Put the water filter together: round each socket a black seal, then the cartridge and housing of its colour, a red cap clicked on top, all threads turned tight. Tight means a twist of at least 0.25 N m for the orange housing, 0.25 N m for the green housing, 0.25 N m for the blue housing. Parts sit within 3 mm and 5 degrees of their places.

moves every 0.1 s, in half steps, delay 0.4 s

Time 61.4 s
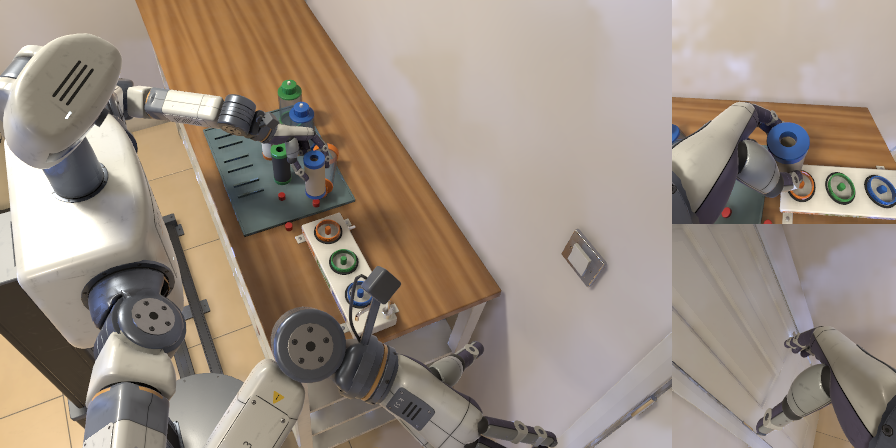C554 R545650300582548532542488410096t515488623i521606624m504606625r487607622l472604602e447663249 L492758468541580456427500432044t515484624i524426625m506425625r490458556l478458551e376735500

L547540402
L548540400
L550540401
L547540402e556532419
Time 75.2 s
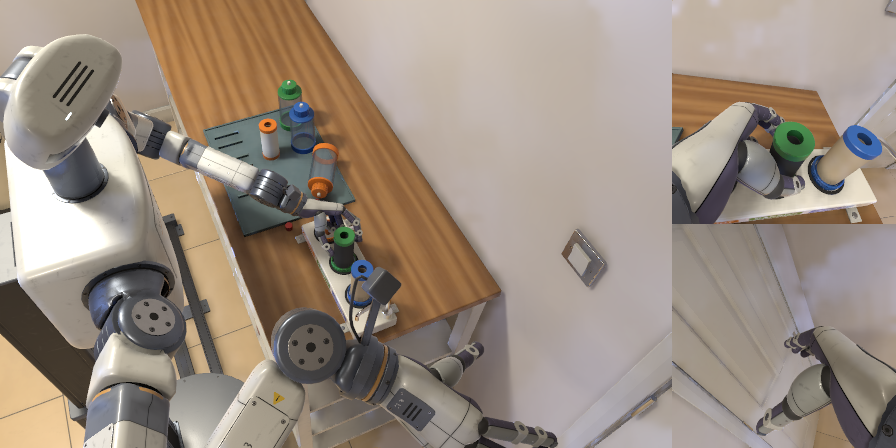C554 R545650300582548532542488410096t515488623i521606624m504606625r487607622l472604602e447664249 L506787441541565436416500446060t515491625i524416625m506415626r490460564l478460557e390746491

L496492507
L487478521
L478466535t500502500i500498500m500498500
L471462543500498500500
L464460553500492500500
L455460565500484500500
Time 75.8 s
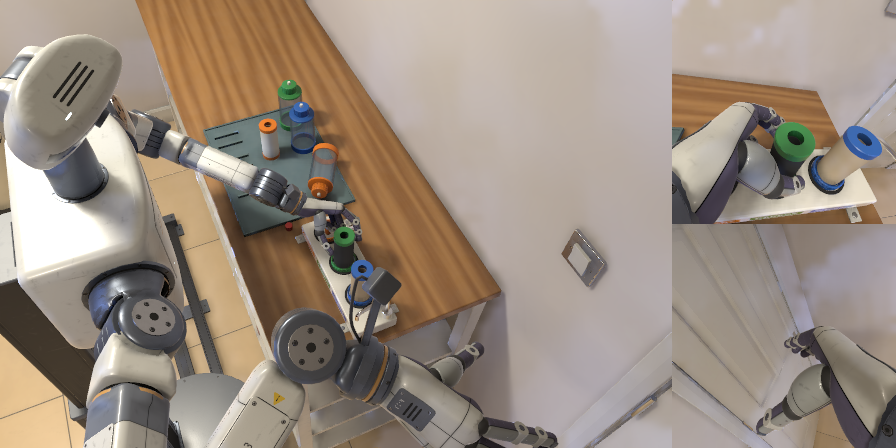C554 R545650300582548532542488410096t515488623i521606624m504606625r487607622l472604602e447664249 L505785443541565436416500446060t515491625i524416625m506415626r490460566l479461559e389745493

L447462577499478502500
L440462587501474503500e424448521
L435464594501470503500e420442518
L435468594502468501500e420442512
